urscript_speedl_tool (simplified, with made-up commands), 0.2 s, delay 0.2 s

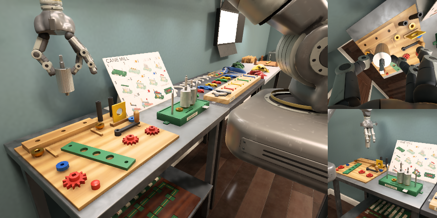R -340 118 661, -1 100 0, 94 1 35, 42, tips 0 -35 175, 30 98 175, 0 31 178, -30 95 176. Base. Camera 384, 0 37 93, 100 0 0

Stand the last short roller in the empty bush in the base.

speedl(in_tool([0.099, 0.216, 0.051, -0.01, 0.00, 0.54]), a=5)
rq_move(208)
set_thumb([0.000, 0.000, 0.000])
set_index([0.000, 0.000, 0.000])
set_middle([0.000, 0.000, 0.000])
set_ring([0.000, 0.000, 0.000])
set_base([0.000, 0.000, 0.00])
